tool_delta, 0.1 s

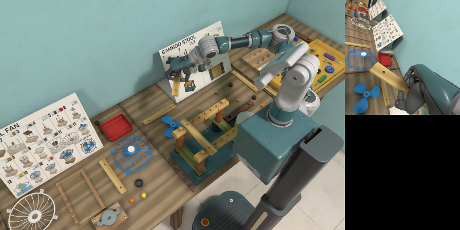R 24 918 891, -10 99 -3, -99 -9 10, 14, tips 17 26 106, 18 68 107, 6 43 71, -10 40 63, -20 38 55. Base. Camera 1181, 0 80 61, 100 0 0

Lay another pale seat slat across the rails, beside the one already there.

R506501498500499500486t500502499i501496498m500500500r500500500l500500500 B474530499
